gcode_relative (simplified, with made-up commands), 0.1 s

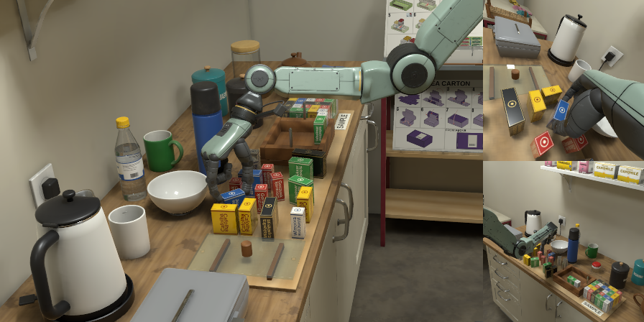R 753 132 80, -8 20 -98, 85 53 4, 30, tips 19 22 148, 20 91 150, 8 51 85, -14 49 75. Camera 598 1454 776, 9 -90 -42, -99 -5 -9

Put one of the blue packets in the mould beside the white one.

G91 G1 X-0.1 Y0.0 Z10.4 A0.0 B0.0 C-0.5 S15.5
M100 (middle) 0.0 0.1 -1.0
